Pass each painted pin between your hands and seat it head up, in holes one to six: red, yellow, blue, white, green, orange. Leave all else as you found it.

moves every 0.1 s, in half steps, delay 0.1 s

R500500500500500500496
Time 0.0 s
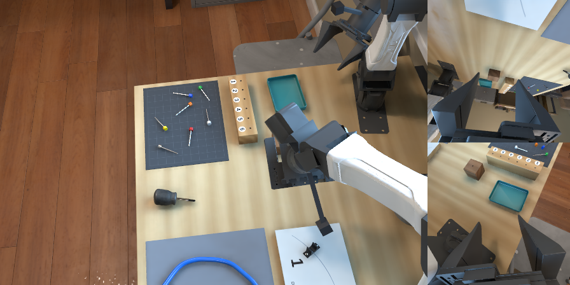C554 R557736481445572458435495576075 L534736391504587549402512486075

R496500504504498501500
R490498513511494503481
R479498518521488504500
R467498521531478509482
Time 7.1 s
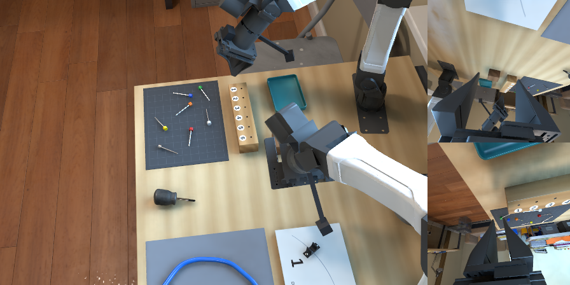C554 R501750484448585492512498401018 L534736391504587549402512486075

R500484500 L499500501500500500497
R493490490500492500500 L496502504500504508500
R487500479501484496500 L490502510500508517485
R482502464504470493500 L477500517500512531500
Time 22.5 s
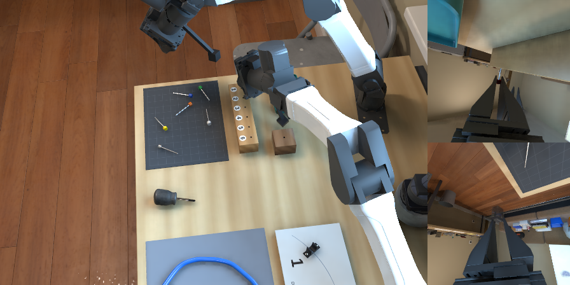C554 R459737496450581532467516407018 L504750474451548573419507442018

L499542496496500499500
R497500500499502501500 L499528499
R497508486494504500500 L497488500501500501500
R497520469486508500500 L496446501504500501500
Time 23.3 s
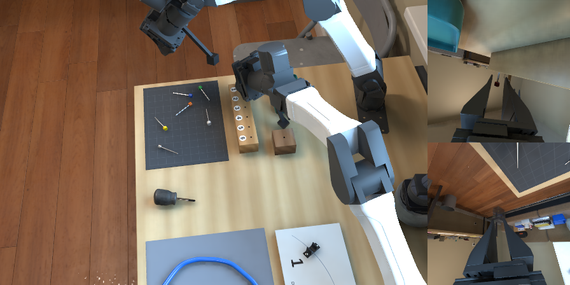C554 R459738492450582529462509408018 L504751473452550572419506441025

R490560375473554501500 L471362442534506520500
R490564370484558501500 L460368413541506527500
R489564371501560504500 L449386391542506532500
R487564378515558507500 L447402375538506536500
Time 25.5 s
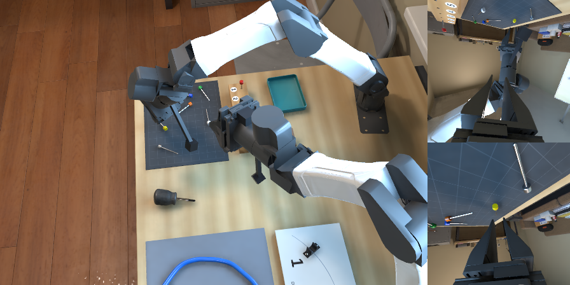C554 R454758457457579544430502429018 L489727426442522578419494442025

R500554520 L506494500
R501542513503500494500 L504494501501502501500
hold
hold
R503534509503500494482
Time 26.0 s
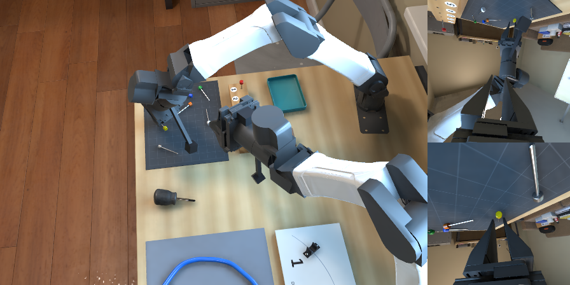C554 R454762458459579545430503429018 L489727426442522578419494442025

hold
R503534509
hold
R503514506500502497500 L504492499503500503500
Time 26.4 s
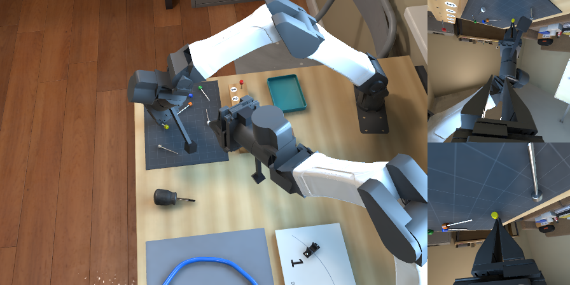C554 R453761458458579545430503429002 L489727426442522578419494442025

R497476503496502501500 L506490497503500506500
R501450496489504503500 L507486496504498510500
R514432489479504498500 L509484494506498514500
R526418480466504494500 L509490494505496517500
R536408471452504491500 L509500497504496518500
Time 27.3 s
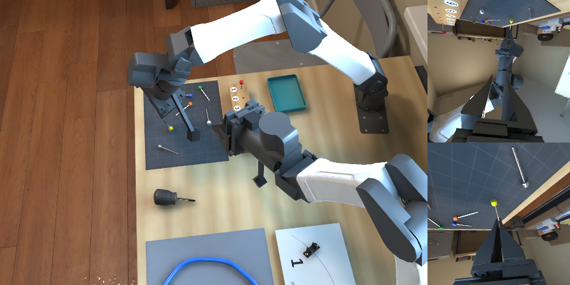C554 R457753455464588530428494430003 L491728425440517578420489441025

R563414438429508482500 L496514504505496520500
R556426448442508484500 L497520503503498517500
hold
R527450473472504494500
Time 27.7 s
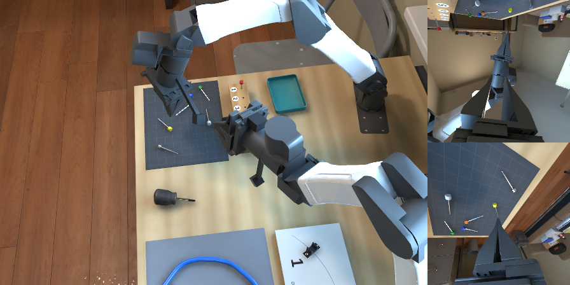C554 R464746450471596506426482436000 L491728426438510578422485440025

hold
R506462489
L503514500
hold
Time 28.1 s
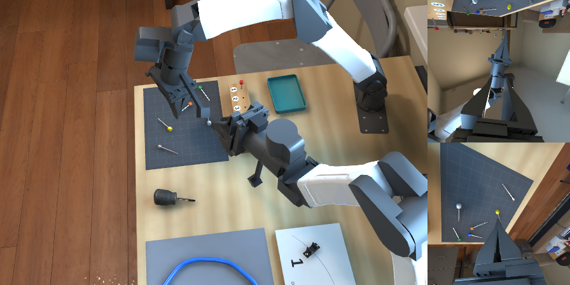C554 R468744446476597497424480438000 L490727426438507578422483439025

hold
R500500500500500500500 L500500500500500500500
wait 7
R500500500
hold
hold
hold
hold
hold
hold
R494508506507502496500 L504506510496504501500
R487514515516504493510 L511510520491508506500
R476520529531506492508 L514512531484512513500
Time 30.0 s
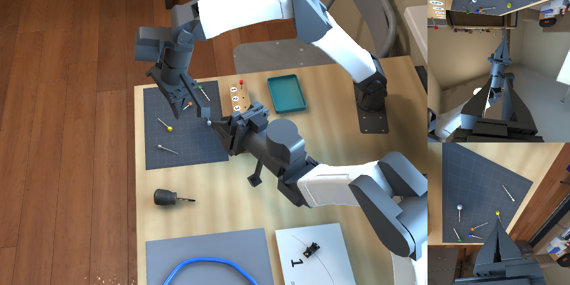C554 R468744446477597497424480438000 L490727426438506578422483439025

R463528545544508493504 L517516543477516520500
R458538552555506496500 L516520557471522525500
R460540551562502503508 L512524564467524529500
R466536548564500511500 L505530565467528532500
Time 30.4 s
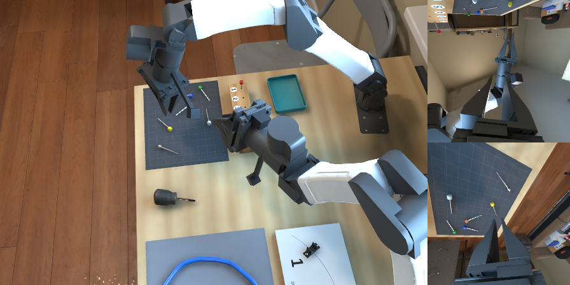C554 R462745449476597508423486438013 L491727429440507580421476443025

R470526544565498518500 L497536565467528532500
R473534535556498520500 L491538562471526528500
R474534528546498522500 L487538555474524522500
R474520520532496522500 L488532545480518517500
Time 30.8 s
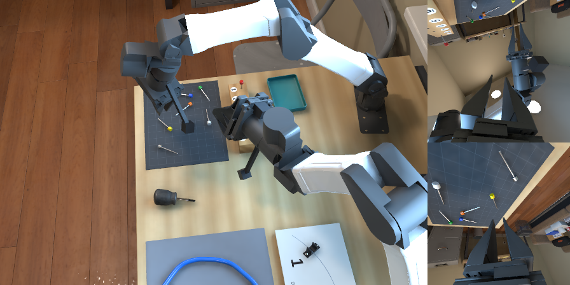C554 R459749454472591531423498436018 L491729436447509584421460454025

R473498512520496520500 L491522531
R473478507 L494516520491508506500
R473460501505498520500 L494512511
hold
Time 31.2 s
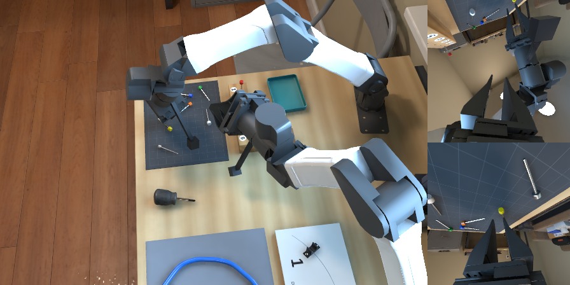C554 R459758456471586541424506435018 L489732441451511587421452462025

R489464497503498511500 L497514508
hold
hold
R493490499500498506500 L499510507497502500500
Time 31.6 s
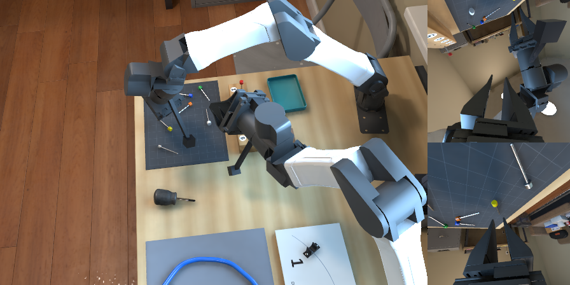C554 R457756456468585542424503435018 L489732441451511587421451462025

R490506501499496504500 L499506504
R489532503497496500500 L499504504
R491558506499496496500 L499504504500500500500
R496562504
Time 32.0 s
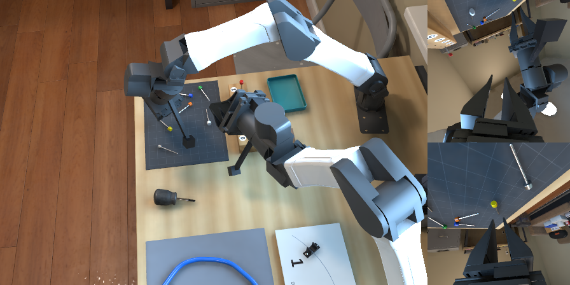C554 R457757457467585542424503435018 L489732441451511587421451462025

R501566504499496493500
hold
R508556506
hold
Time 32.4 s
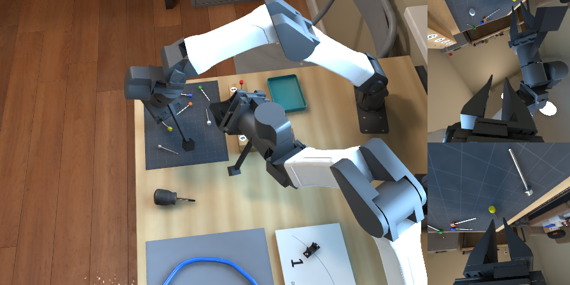C554 R456760457467585541425503434018 L489732441451511587421451462025

L499502504
hold
R503532506499500496482
hold
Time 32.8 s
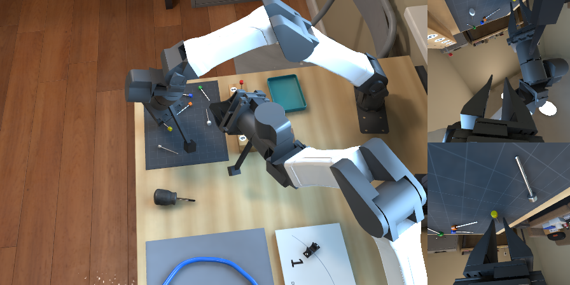C554 R456761457467585541425503434018 L489732441451511587421451462025

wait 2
R507524507 L497500503
R504492507499500499500 L499488504501500501500
R503454506496500501500 L501472504503498503500
R511432503489498497500 L503464506506498506500
R521414499479494493500 L501462507507498507500
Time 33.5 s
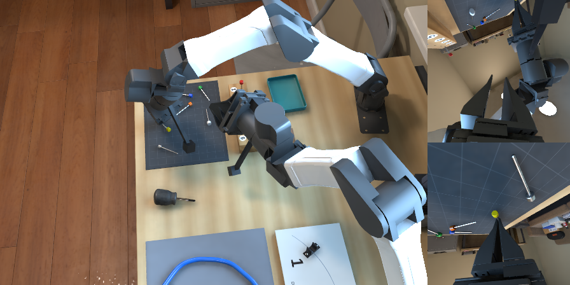C554 R455761457467585541425502434002 L489732441451511587421451462025

R531402492465492490500 L501472507506498506500
R538396485453488487500 L500486508503498506500
R548398478444486485500 L498492510
R555404474438484482500 L493496510
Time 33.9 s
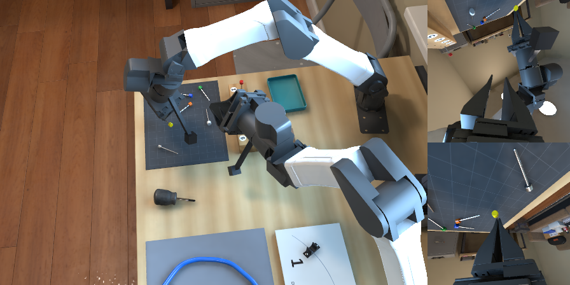C554 R458756456470590533426500433002 L489731441451510587422451461025

R561412471435482482500 L490496507
R564416468435482482500 L484498504504500504500
R564416465435480482500 L482502504
R564412465435480485500 L482504504
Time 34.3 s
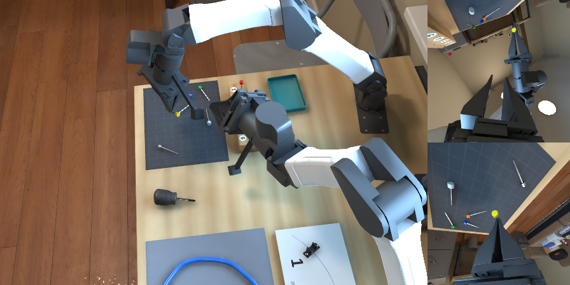C554 R463748455477597510429489431002 L489731441451510586422451461025

R567416465435480485500 L484508507501502501500
R571420467434482487500 L483512505
R571424470435482488500 L480518508499502499500
R568430472441484491500 L477526511497502497500
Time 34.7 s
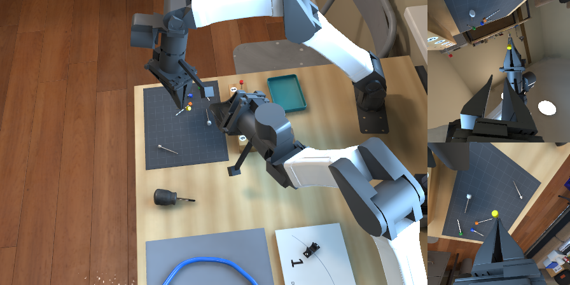C554 R471742452486598484431478431002 L488733441451510586422451461025

R561444479452486494500 L477526517496502496500
R551458486465490495500 L479524521
R537468492
R524472496486496500500 L489516514497502497500
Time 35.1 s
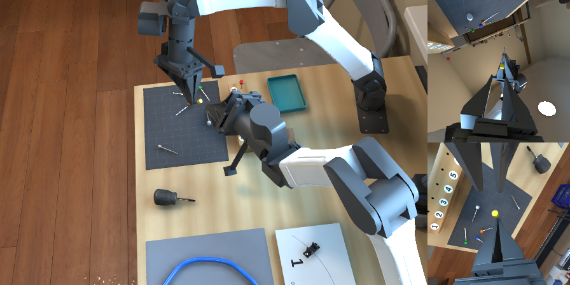C554 R478737450491593463433467433002 L486734442451511586422451461025

L491514508
R510476499
hold
hold
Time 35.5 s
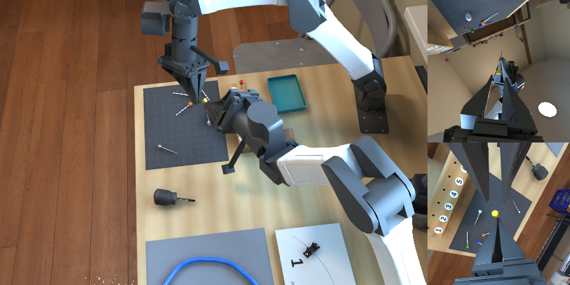C554 R480736450493591459433465434002 L485734443451511586422451462025

R506482500497500503500 L490518510497500497500
R504486501 L487522515497498494500
R503488500 L484524527496498493500
R503490500 L483528537
R503490500500500503500 L483528537
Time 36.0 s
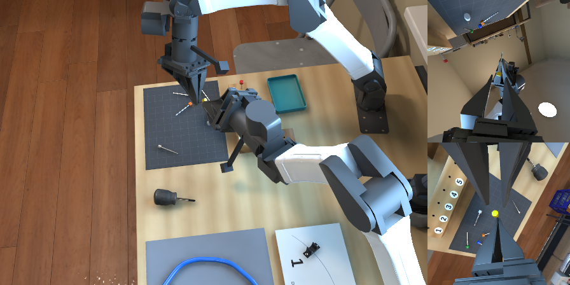C554 R480736450493591459433465434002 L484734445451511586422451461025

L483526534
L487524524
L491522517496498496500
hold
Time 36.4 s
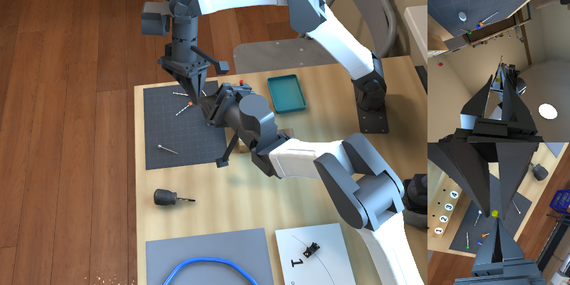C554 R480736450493591459433465434002 L482735449451511586421452462025

hold
hold
L499518507499498496481
hold
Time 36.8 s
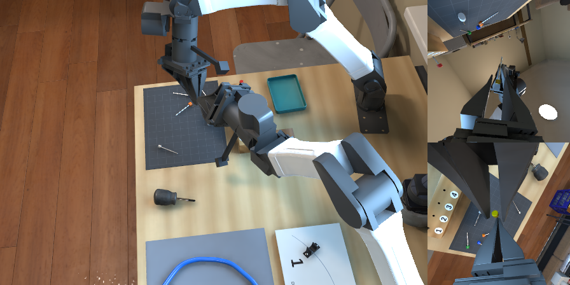C554 R480736450494591459433465434002 L482735449451512586421452462023

hold
L499516507
R504488501500500503516
L499516507497498497497
L499516507497498497497
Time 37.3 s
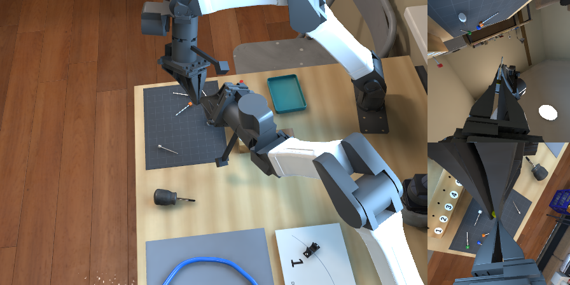C554 R480736450493591459433465434008 L482735449451512586421452462009

L499516507497498497497
R503488503 L499512507497498497497
R498494510500500500500 L501490507501498499497
R496498521501498499500 L506470509503498497500
R490498538506494503500 L514470509500496489500
R481498558513488510500 L525474514496494476500
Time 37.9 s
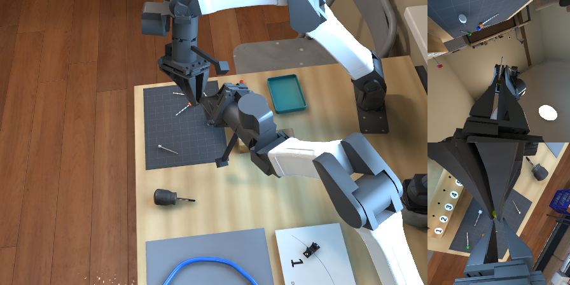C554 R480736450494591459433465434018 L482736449450512586421452461009

R471506573520484520500 L541476519492490463500
R468516582529478527500 L555474525488488453500
R465524585535474533500 L565476526484484446500
R457526584539472540500 L572482528481482440500
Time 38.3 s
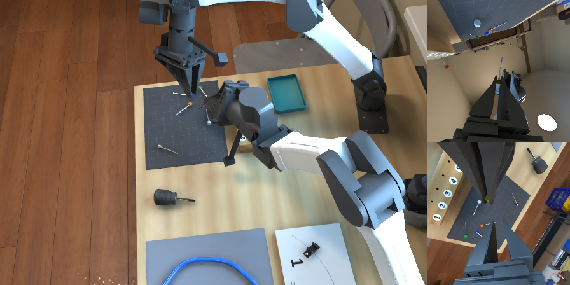C554 R477734456488592462438464430018 L485738451451521584417459462009

R444522586543472547500 L576496523478482438500
R440518587545472549500 L579516518475480435500
R441510589548474549500 L580536514471480433500
R438500589548474549500 L583556511467480429500
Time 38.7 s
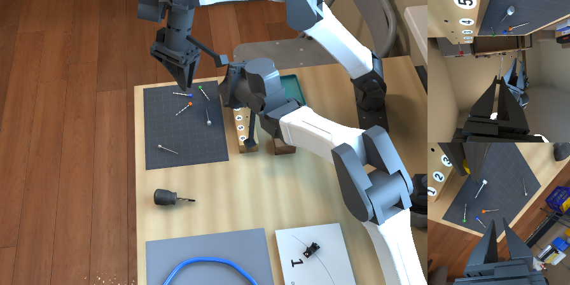C554 R473740465481594474451467419018 L494733457454536581412476460009

R440498590549476544500 L588578512464482429500
R443504590549476541500 L590592509463486428500
R447510589549478536500 L579592509465488439500
R453514586546480530500 L562578512472492452500
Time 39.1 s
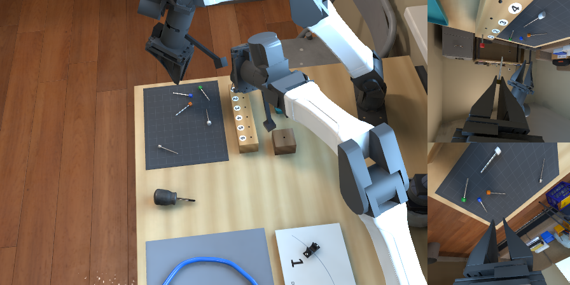C554 R467742473468594487464475410018 L502733462460551576410495456009

R460510573539484526500 L539562515482494467500
R467500560531488520500 L521546516490498482500
R477490542 L511538511
R486484528514496511500 L506532509
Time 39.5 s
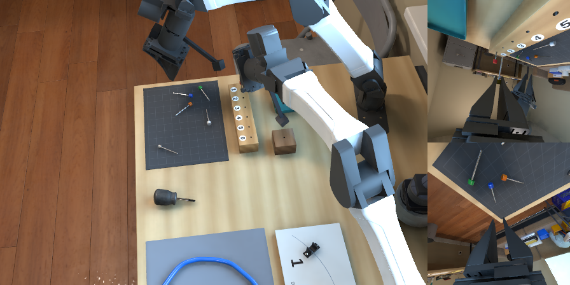C554 R463747481461592499473488405018 L507739465467563570412505453009

R493482518
hold
hold
hold
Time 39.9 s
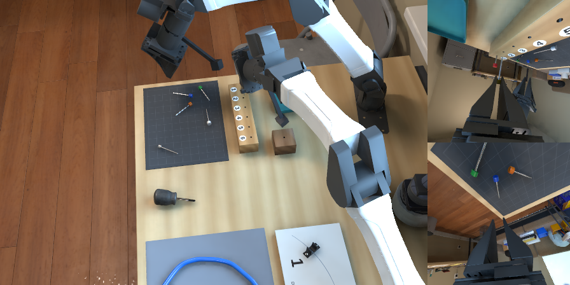C554 R462748484459591502475491404018 L507741466467564570412506453009

R498480510503500506500
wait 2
L503520503499502499500
L499524501
L496528501499502501500
L494532503
L496536504
L496538504
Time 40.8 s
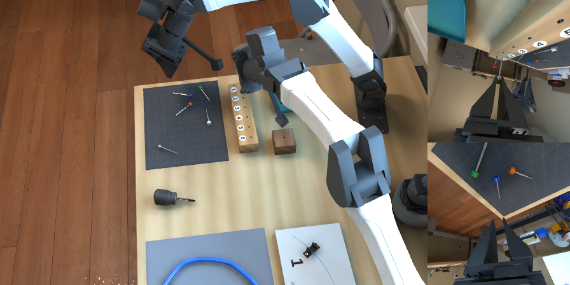C554 R462748484459591502475491404018 L507742466467564570412506453009

L497534506500504503500
L496534507
L497536506
L499534504
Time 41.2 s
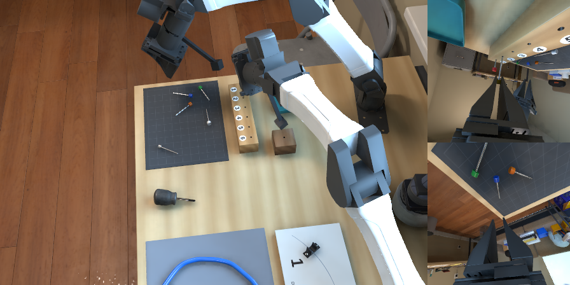C554 R462748484459591502475491404018 L506744466467564570412505453009

L500534503
L500534500
hold
L500524500499500499500
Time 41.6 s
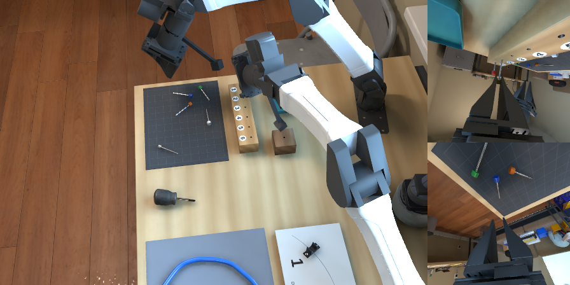C554 R462748484459591502475491404018 L506746466467563570412505454009

hold
L501516501
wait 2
R499484507 L500522500
R499488504501500504500 L500526500
L501530501
R499490501500500503500 L500534503500500500500
